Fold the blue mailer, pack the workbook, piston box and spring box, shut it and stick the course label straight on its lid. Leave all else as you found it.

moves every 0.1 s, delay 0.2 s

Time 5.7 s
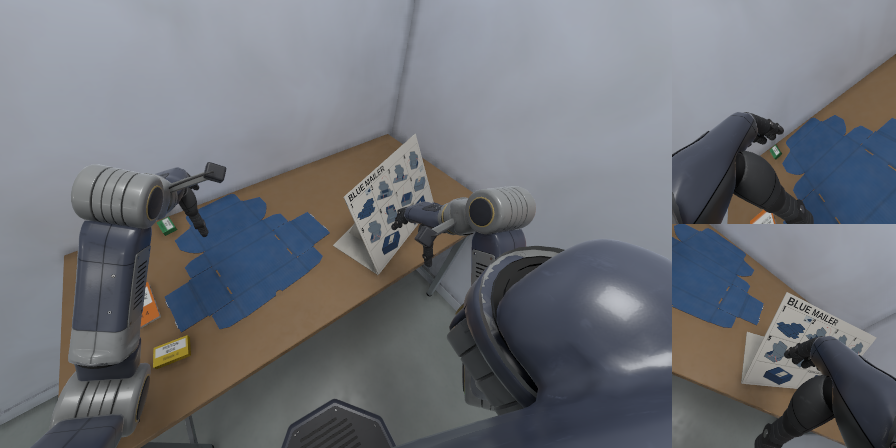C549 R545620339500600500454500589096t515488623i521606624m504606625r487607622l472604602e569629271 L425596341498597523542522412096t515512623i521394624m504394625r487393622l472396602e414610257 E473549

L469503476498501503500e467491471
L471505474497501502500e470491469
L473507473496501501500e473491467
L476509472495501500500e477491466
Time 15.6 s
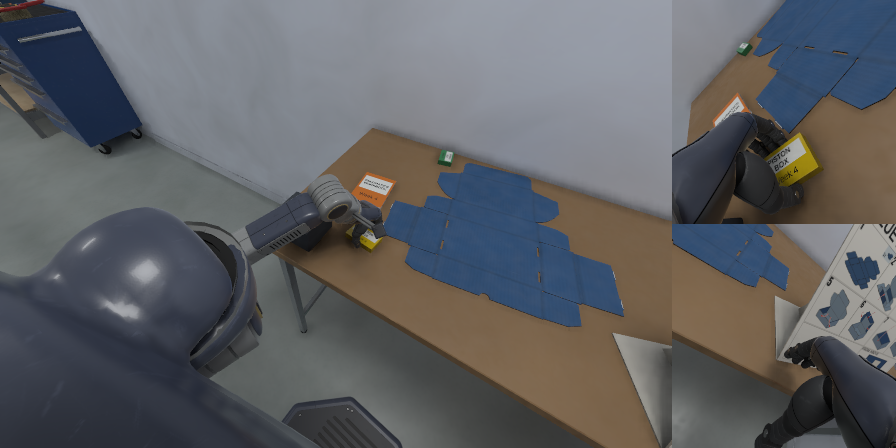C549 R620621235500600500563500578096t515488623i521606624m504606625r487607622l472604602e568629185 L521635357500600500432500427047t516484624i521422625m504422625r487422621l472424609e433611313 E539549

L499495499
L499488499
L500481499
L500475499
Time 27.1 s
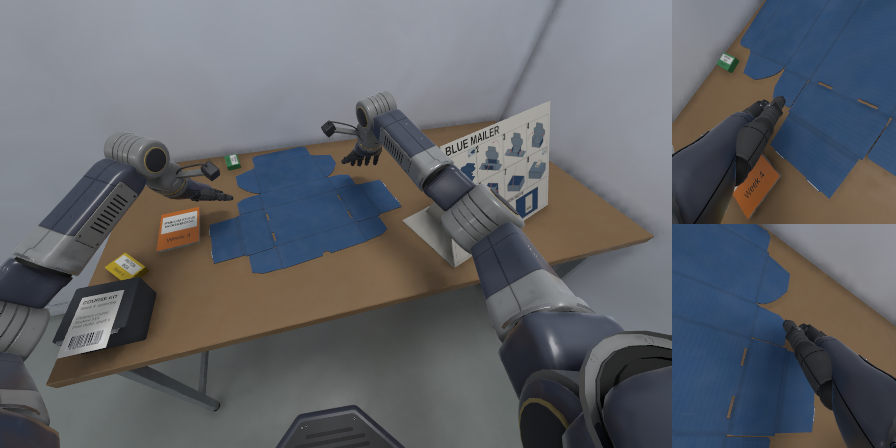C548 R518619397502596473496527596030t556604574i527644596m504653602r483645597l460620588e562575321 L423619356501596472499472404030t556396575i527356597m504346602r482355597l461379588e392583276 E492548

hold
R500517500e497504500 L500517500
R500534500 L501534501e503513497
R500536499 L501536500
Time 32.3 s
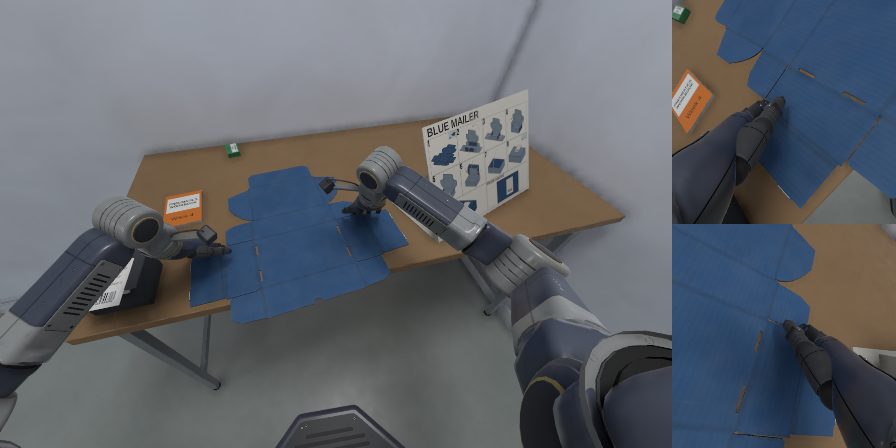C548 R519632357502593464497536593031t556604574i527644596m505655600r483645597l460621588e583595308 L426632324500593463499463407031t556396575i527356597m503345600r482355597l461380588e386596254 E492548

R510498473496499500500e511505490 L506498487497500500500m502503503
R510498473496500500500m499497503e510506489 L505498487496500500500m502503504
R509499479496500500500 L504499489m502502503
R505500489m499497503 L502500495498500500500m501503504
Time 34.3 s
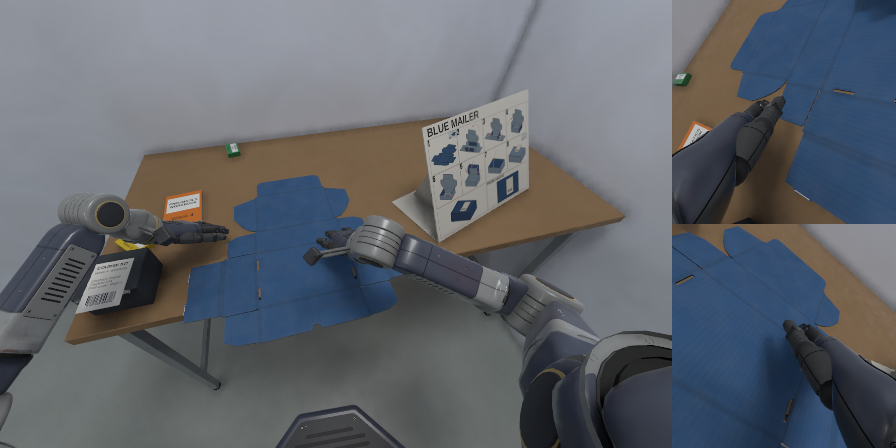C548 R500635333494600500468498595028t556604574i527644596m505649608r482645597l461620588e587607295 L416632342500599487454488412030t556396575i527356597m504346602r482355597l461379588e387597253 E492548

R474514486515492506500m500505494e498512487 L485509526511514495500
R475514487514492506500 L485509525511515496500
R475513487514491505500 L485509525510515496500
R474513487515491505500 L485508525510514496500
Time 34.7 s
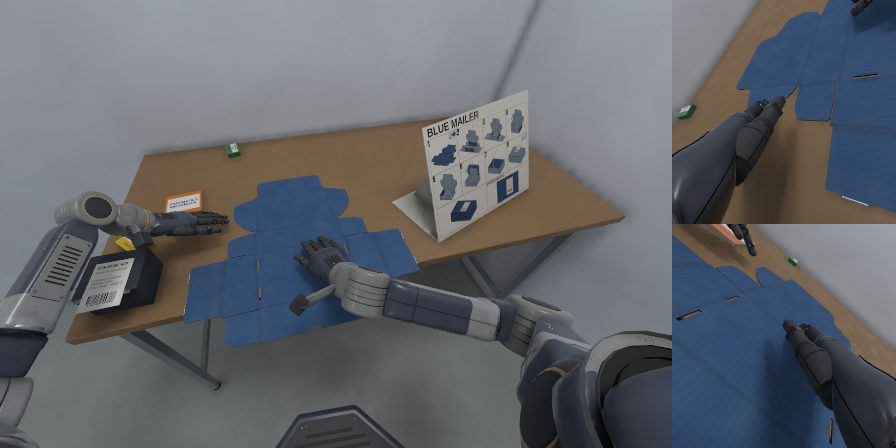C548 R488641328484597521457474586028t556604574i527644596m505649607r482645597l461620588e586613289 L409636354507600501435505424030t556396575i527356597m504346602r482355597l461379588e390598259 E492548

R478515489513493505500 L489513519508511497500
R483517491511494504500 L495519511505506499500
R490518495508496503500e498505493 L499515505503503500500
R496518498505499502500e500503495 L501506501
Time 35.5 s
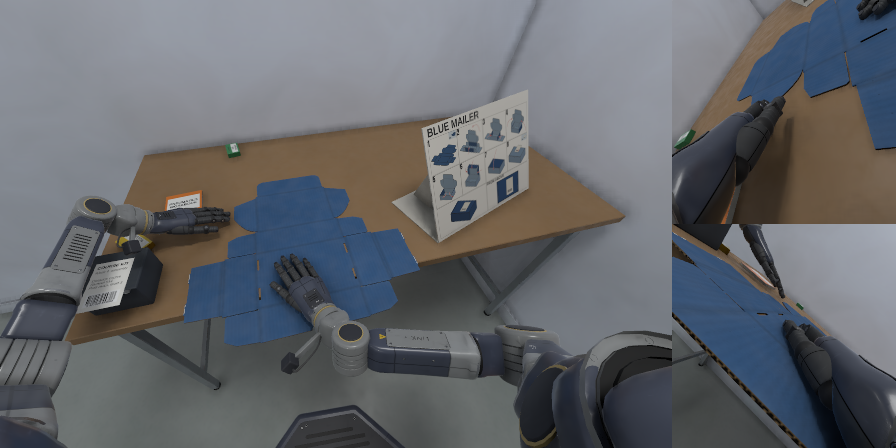C548 R478652324474588539451453573029t556604574i527644596m504652604r482645597l461621588e584619282 L405643362512599510425516435030t556396575i527356597m504346602r482355597l461379588e395598268 E492548

Rm500502496l499502496
Rm500502496l499502496
Rm500498500l499502496
Rm500502496l499502495 L501498500
Rm500501496
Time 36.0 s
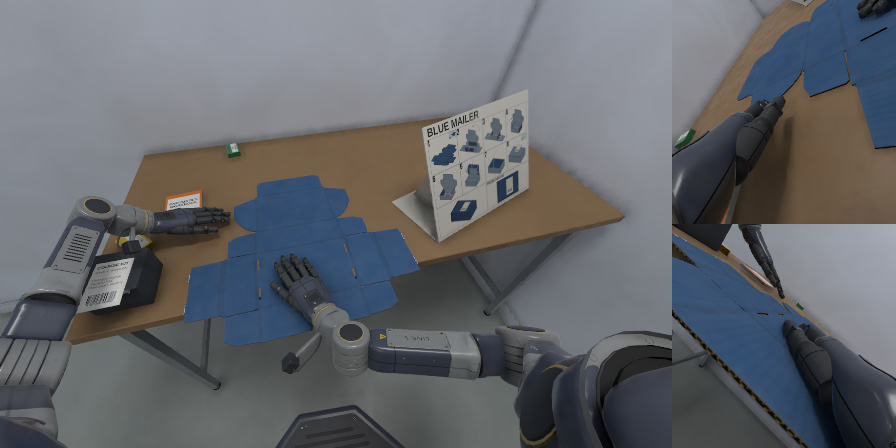C548 R478653324473588539451453573029t556604574i527644596m504653603r482645597l460622587e584619282 L405644362512599510425515435030t556396575i527356597m504346602r482355597l461379588e395598268 E492548

Rm500501497l500501497
Rm500500501l500500501
Rt499500501m500498504l501499503
R501500501501500500500l500499502
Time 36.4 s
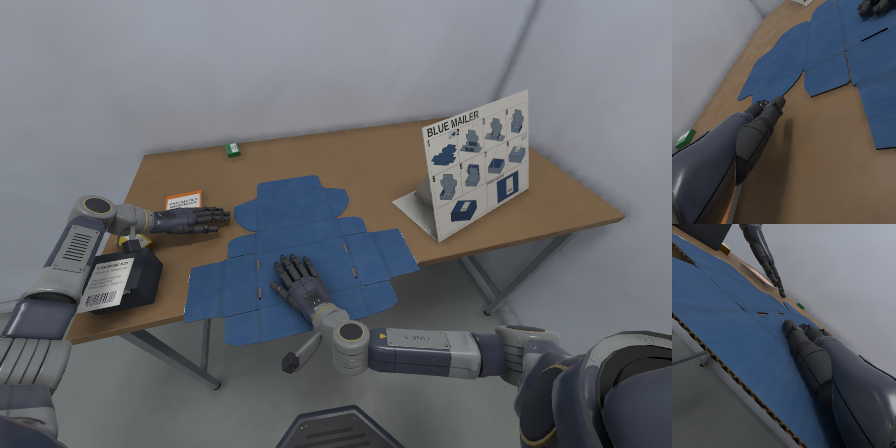C548 R478653324473588538451453573030t556604574i527644596m504654600r482645597l460624584e584619282 L405643363512599510425515435030t556396575i527356597m504346602r482355597l461379588e395598269 E492548

R501500502505500500500m500500501
R502501503508501501500t501500500
R501501503508501502500
R501500504509500502500t499500500
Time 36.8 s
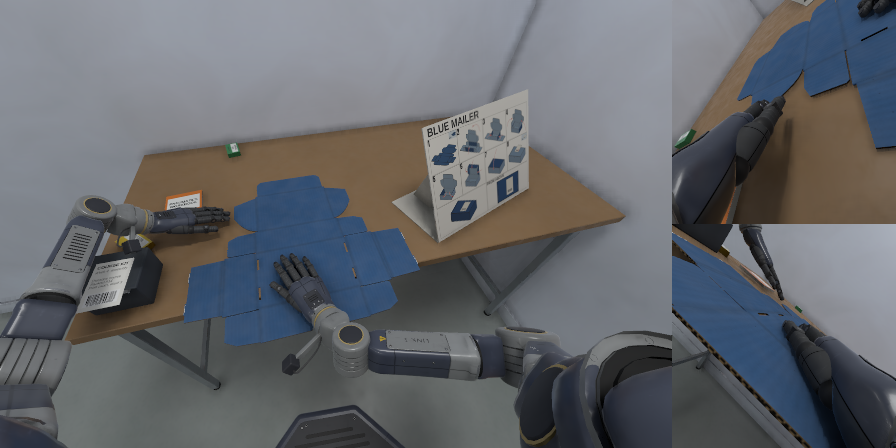C548 R478652325473585544451448570030t556604575i527644596m504654602r482645597l460623585e584620280 L405643363512599510425515435030t556396575i527356597m504346602r482355597l461379588e395598269 E492548

R501500504509500502500t497501500
R501501504509500502500t496501500
R501501504509500502500t498501500
R500501503509500502500t501499500
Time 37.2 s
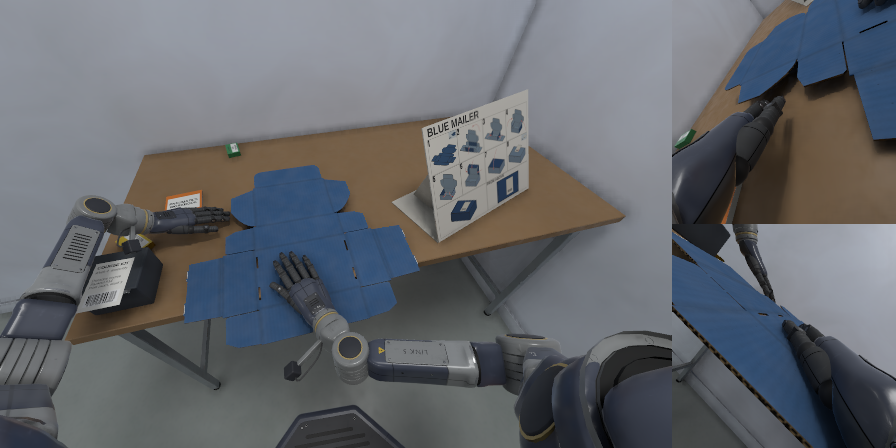C548 R477652327470578555453438563029t554605575i527644596m504654602r482645597l460623585e584621279 L405643363512599510425515435030t556396575i527356597m504346602r482355597l461379588e395598269 E492548

R500500503509501502500
R501501503509501502500t503499500 L503500501
R500501501t502499500 L514501510501502498500
R500501500502500500500 L526502518502504497500
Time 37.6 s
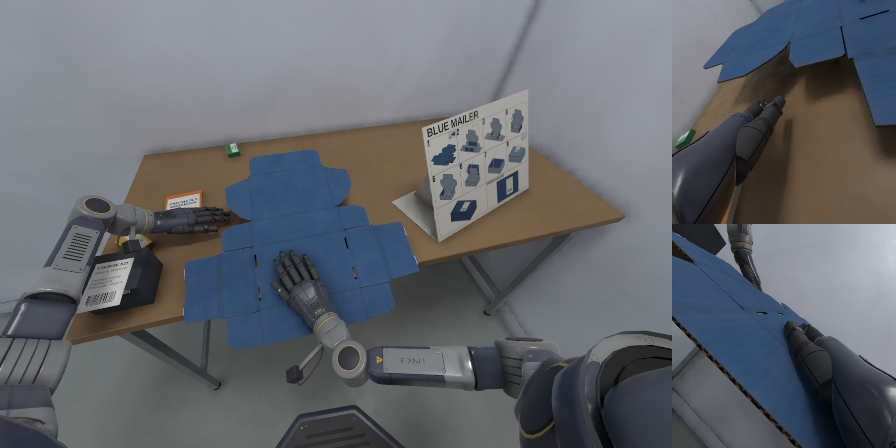C548 R477651329467569565456428554030t554604574i527644596m504654602r482645597l460623585e583621278 L406644364512599510425516436030t556396575i527356597m504346602r482355597l461379588e395598269 E492548

Rt502499500 L530502521502505498500e514493523
Rt502500500 L530502521502505498500e515491525
R501501501t503499500 L530501521503505497500
L529501520503505497500
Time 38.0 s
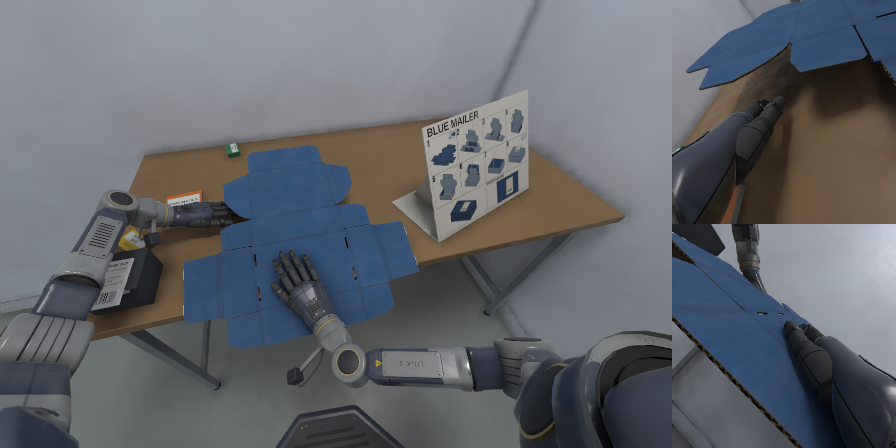C548 R476652329467568565456428553030t555604574i527644596m504654602r482645597l460623585e583621278 L419645373517598512421521442030t556396575i527356597m504346602r482355597l461379588e401595279 E492548

L527498517501503499500
L523495512500501501500
R502501499497500499500t501500500 L513496505
R502501497493500498500
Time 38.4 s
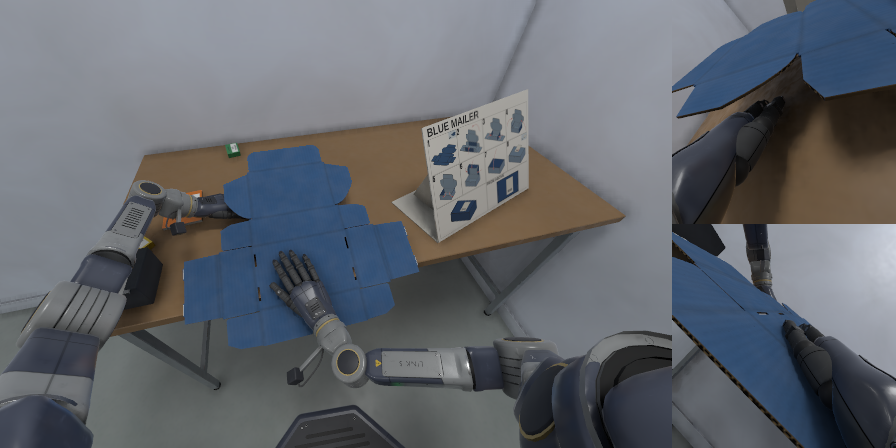C548 R476651329467568565456428553030t556604574i527644596m504654602r482645597l460623585e583621278 L429644380519597512419523445030t556396575i527356597m504346602r482355597l461379588e408593287 E492548

R502501497491501497500 L500499499
R502500498491501497500m500501498r500500501
R502500498491500498500t500500501r500499502
R502500497490500498500i500499501m500500499r500499502
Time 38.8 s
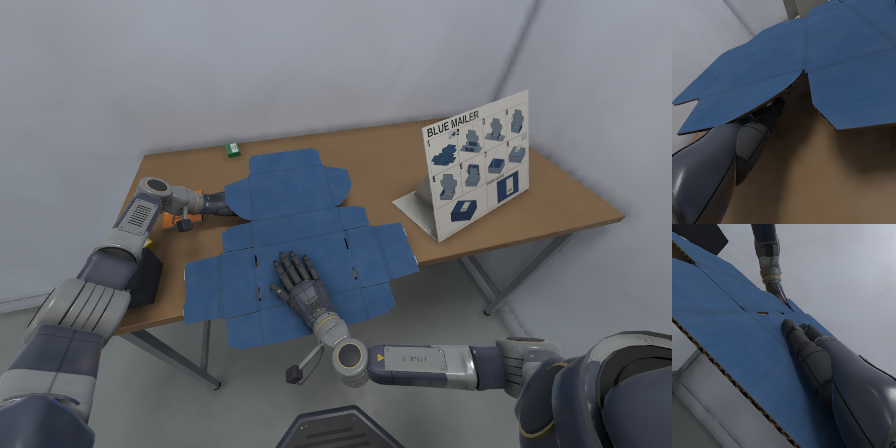C548 R477652327469577556454437562031t557604574i527644596m504655601r482646596l460623585e584621278 L430644380519597513419523445030t556396575i527356597m504346602r482355597l461379588e409593287 E492548

R501499496490500497500m500498502r500499500
R501497495489501496500i500499502m500499502r499500500
R502491491487501495500t498501500
R502485487485500494500i500498502m500498503r500497503
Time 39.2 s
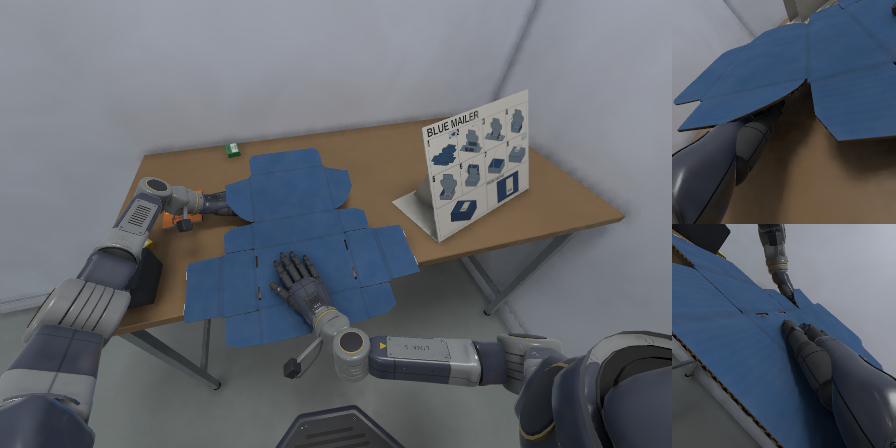C548 R478651324474587542451450572032t557603575i527645596m504656599r482647595l460623585e584620279 L430644380519597513419523445030t556396575i527356597m504346602r482355597l461379588e409593287 E492548

R501482485485499493500i500497503m500498503
R500482484485499493500t501500500i500499500m501498502r501497503
R501483484485499494500i500501499r501498502
R501483485485499494500m501498502
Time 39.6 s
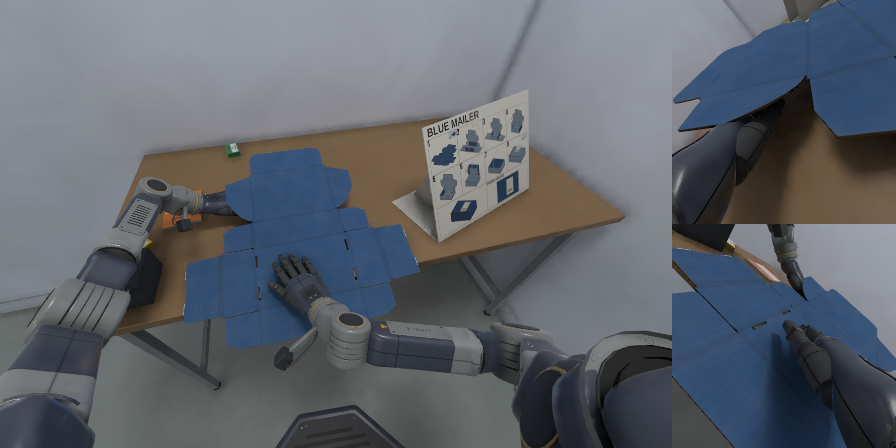C548 R479644317483596521447473580030t556604575i527642598m504654602r482644598l460623585e580620284 L430644380519597513419523445030t556396575i527356597m504346602r482355597l461379588e409593287 E492548

R501482485486500494500m500499501r500501500
R501486486487500494500t499500500m500500499r500501499
R501499490491499496500m500503496r500501499
R501511495496499498500r500501498
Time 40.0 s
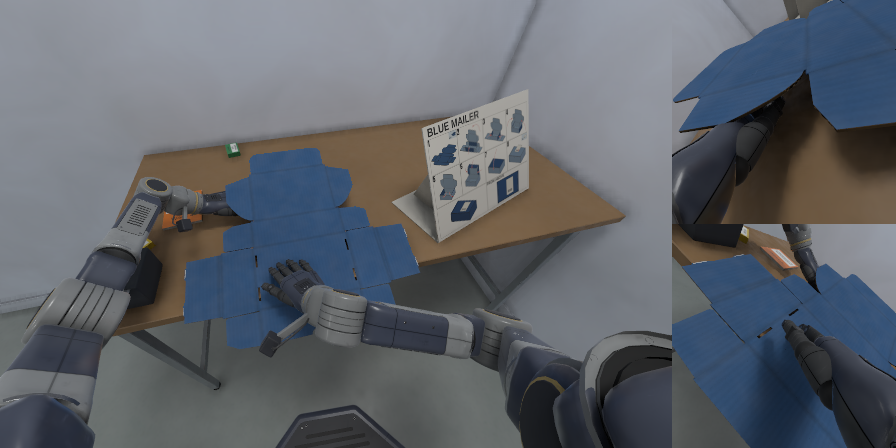C548 R479638311490600503445492583028t556603575i527643597m505650607r482645598l460623585e572619290 L430644380519597513419523445030t556396575i527356597m504346602r482355597l461379588e409593287 E492548

R501519497498500499500r500502497
R501523498m501501498r500502497
R501526499m501500499r500501498
R501526499r499500499
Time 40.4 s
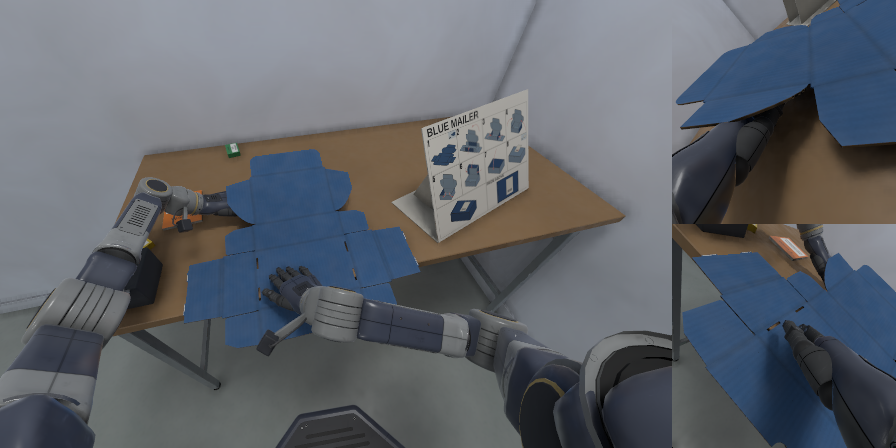C548 R479644310491600502445493583032t556604575i527643597m504656599r483646597l460623585e573621287 L430644380519597513419523445030t556396575i527356597m504346602r482355597l461379588e409593287 E492548

R501522499r499496503
Ri500499501m501497503r499496504
Rr499495504
Rm502496504
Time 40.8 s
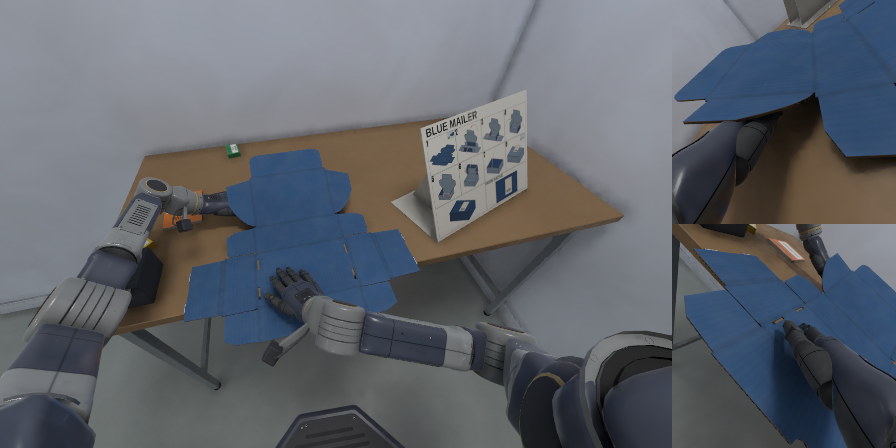C548 R478646311488599506445488583033t556604575i527645595m504658596r483648594l460623585e575622284 L430644381519597513420523445030t556396575i527356597m504346602r482355597l461379588e409592289 E492548

Ri500497503m502496503r499495504 L501497498500501501500
Rr499496502 L502486491499503503500
R502514499i500496505m502495504r499495505 L503475483498505504500
Ri500497504m502492509r499494507 L506470479498506504500
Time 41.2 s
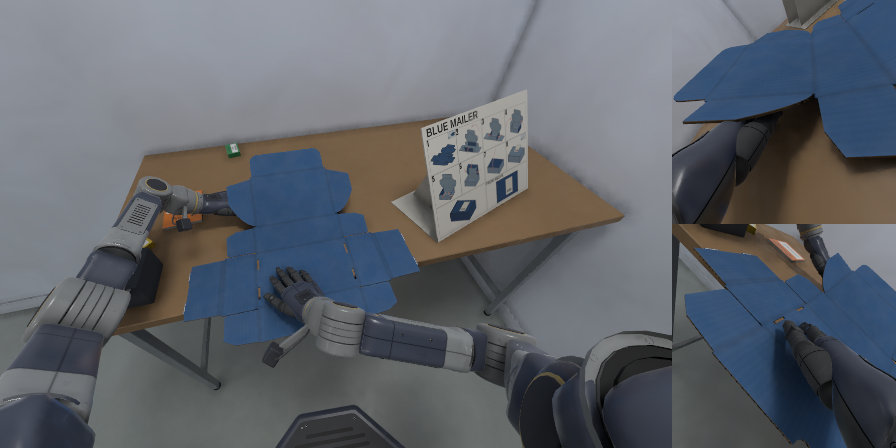C548 R478647311488599506445488583035t556604575i527646593m504660593r482649591l460623585e575622283 L430642379518598511418521447030t555396575i527356597m504346602r482355597l461379588e407592287 E492548

Ri500495507m502488513r499493509 L509471477498506504500e482494488
Ri500495506m502490512 L510474475497506505500t502500499
Ri500494507m502490512r499492510l501500501 L511477473498506505500t503500498
Ri500493508m502490513r499492510 L513482469502507506500
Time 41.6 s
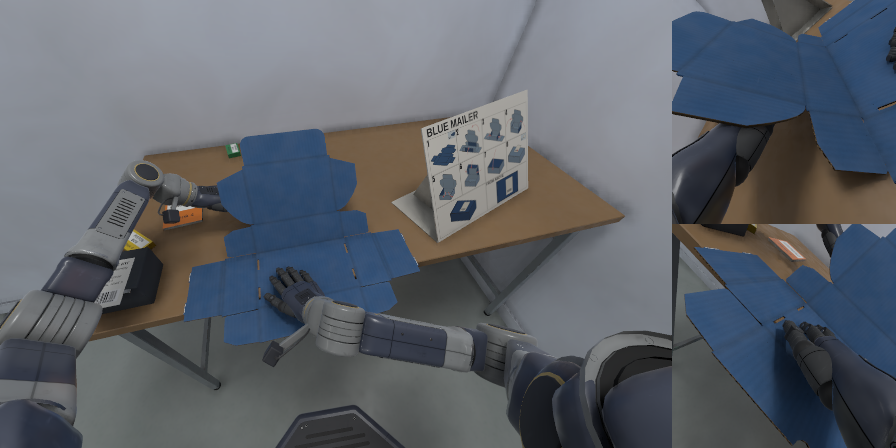C548 R479647311488599506445488583034t556604575i527646593m504658593r482648591l460623585e575622284 L433630369512599506412514454029t553396575i527356597m504346602r482355597l461379588e399591281 E492548

Ri500493508m502489514r499492511 L514490467506509507500
Ri500493508m502489514r499491511l500499500 L515505470510509506500t505502499
Ri500493508m502488514r499491511 L515518476514508504500t506502500e496526469
Ri499492508m502487515e496497508 L513523481516505501500e501531465
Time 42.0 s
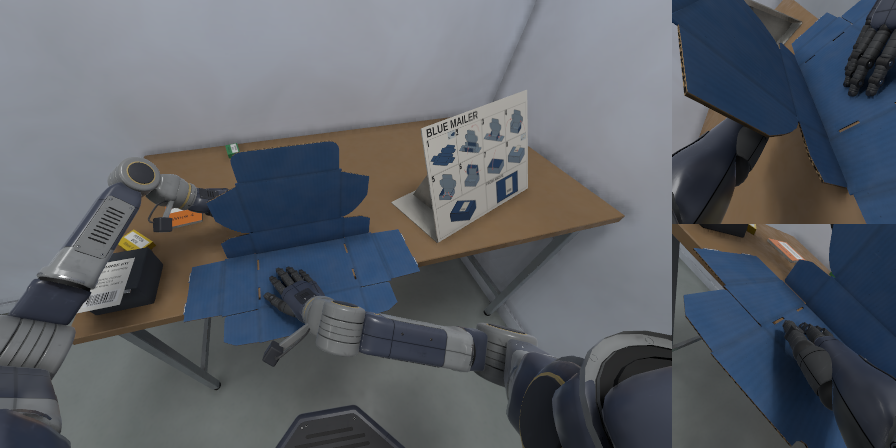C548 R478646311488599506445488583033t556604575i527645595m504658595r482648593l461623586e575622284 L439626356503599514407508465028t552394573i527356597m504346602r482355597l461379588e394596271 E492548

Ri499492508m502486515r499491511 L511523485517502500500t505502501e507534462
Rm502486516l499502497 L508519488518500499500t506503501
Ri499493508r499490511 L506516490519498499500
Ri499492508m502486516r499488513l499502496 L505519491518498498500t506503501
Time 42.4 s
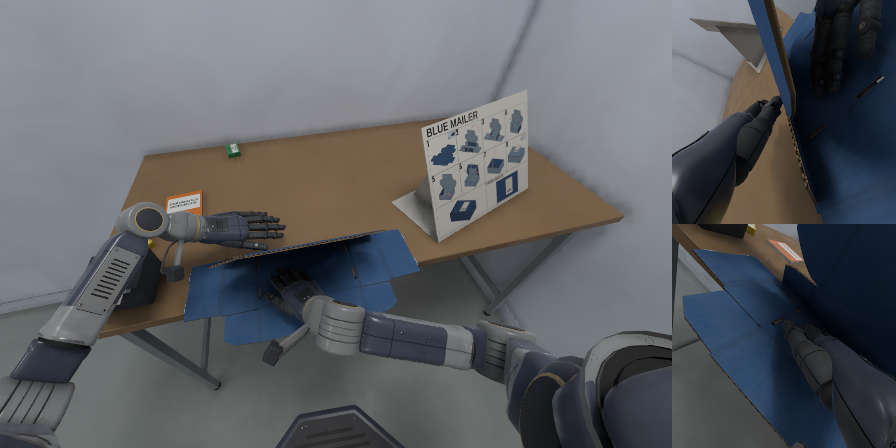C548 R478646312488599507445487583032t556604575i527644596m504657597r482647594l461621588e575621285 L444634350504592539406517471028t554395573i527356597m504346602r482355597l461379588e397610254 E492548

Rm502487514r499488513l499502497 L506523492516499498500t510505502
Ri499493507m502485516r499488513 L505519495510500500500t512506503
Ri499493507 Lt515507502
Rm502484516r499487513l500502497 Lt519507502
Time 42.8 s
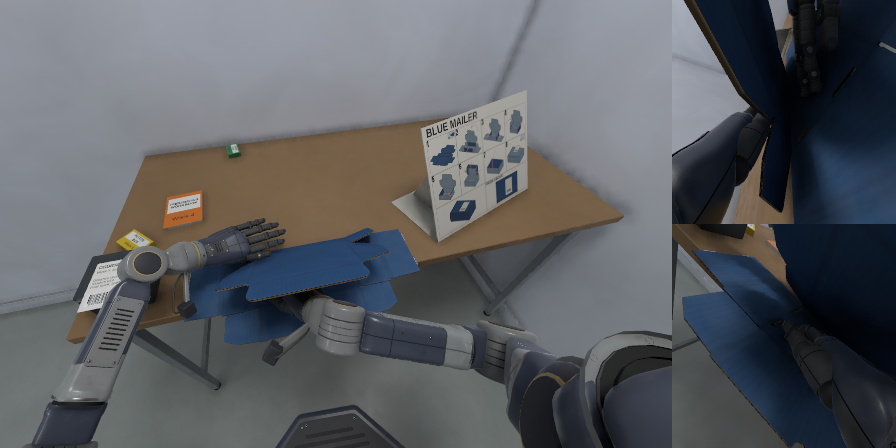C547 R478646312487599507445487583031t556604575i527643597m504656598r482646596l460621588e575622285 L445637348508582557409529471025t542392574i527356597m504346602r482355597l461379588e406621242 E492548

Lt521508501
Rm502483517 L502518499t523509501l500501501
Rm502482517 L502520498t526511500l499498497
Rm502482517 L503522495
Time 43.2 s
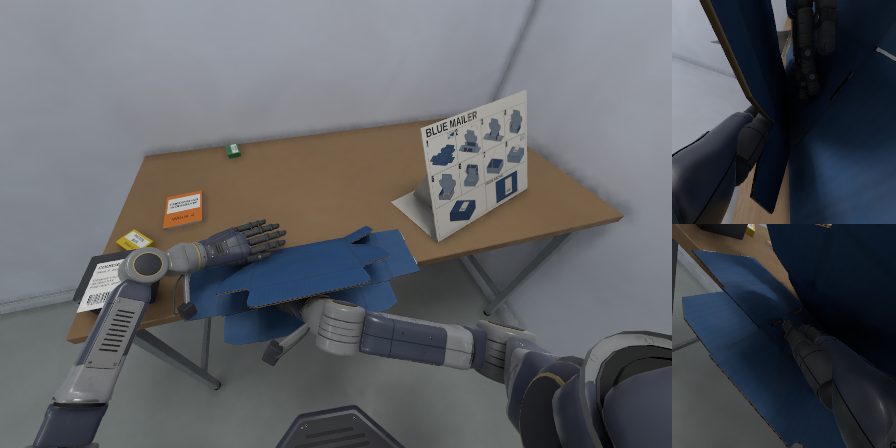C548 R478646312487599508445487583031t556604575i527642598m504656599r482646597l461621588e575621285 L445637348508583556409529471026t544393574i527356597m504346602r482355597l461379588e406621242 E492548

Rm502481518 L503524494t527511500
Ri499494506 L503526493t531513500
Ri499495506m502481518r499488511 L503528492t533514500
Rm502480518 L503528493t532514500
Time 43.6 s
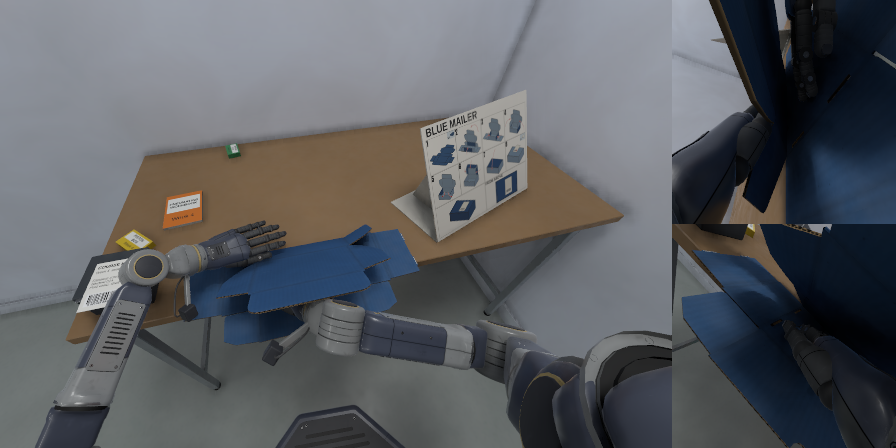C548 R478646312487599508445487582030t556604575i527642598m504655600r482645597l461621588e575621285 L446638347509583555410530469025t540392574i526356596m504346602r482355597l460379588e407622241 E492548

Ri499496505m502480519 Lt534515500l500498497
Rm502479519r499488511 L503527495t536516500
Lt539518500
Rm502478519 Lt540518500
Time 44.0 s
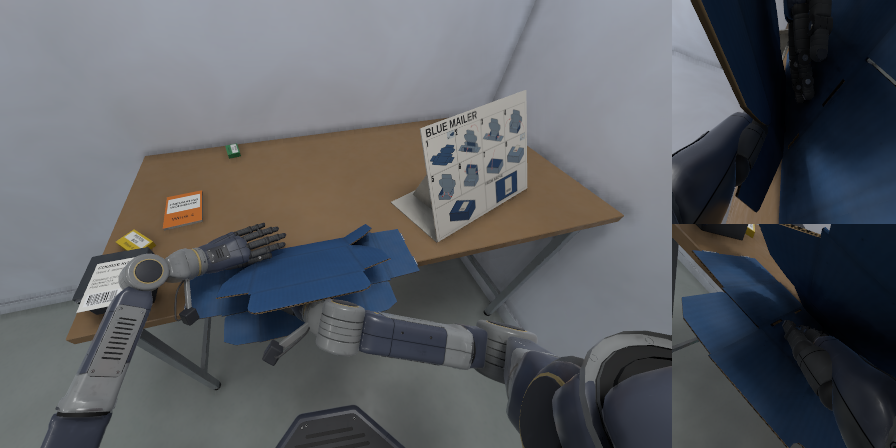C548 R478646312487599508445486582031t556604575i527642599m504655600r482645597l461621588e575621285 L446639346509583555411531468025t539391574i526356596m504346602r482355597l461379588e408623239 E492548

Ri499496504m502478520r499488512
Rm502478520r499487512
R499501501500500500500m502477520 L499501501500500500500
Ri499497503r499488512
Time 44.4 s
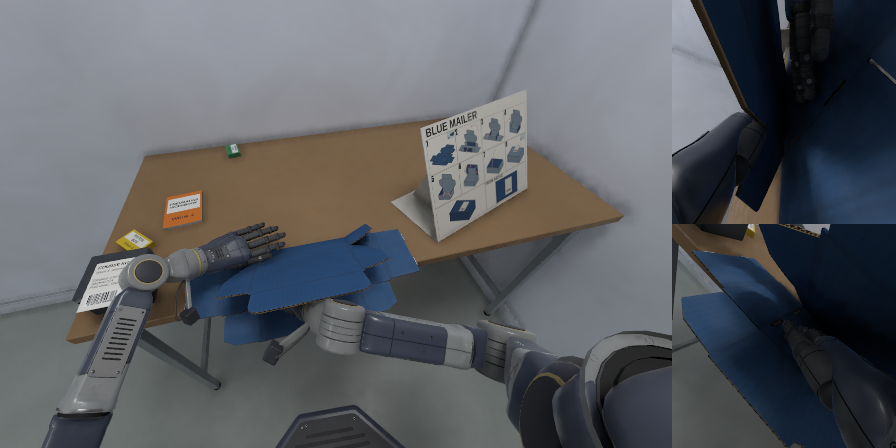C548 R478645312487599508445486582030t556604575i527642599m504655600r482645597l461621588e575621285 L445639346509583555411531467025t540391574i526356596m504346602r482355597l461380588e408623240 E492548

Ri500502498m501481514r499492507 Lt533518498
Ri501504495r499496503 Lt527516498
Ri501504495m499487510r499498501
Rm498488509r499500500 Lt525516499
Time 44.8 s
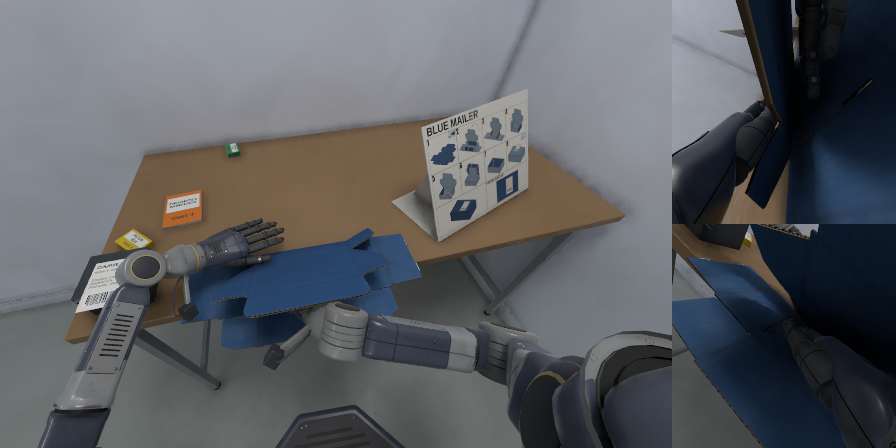C548 R478643312484598512445481581024t556603575i526641600m507644611r483634607l461621588e576621284 L445637346510584553413533464030t558397574i527356596m504346602r482355597l461380588e408622240 E492548

R502510499m498490508r499501500 Lt524515499
R502512499m498491507r499502499 L501511496
R502515499m497492506r499503497 L501512495
R501517500m497493506r499505495 Lt524516500
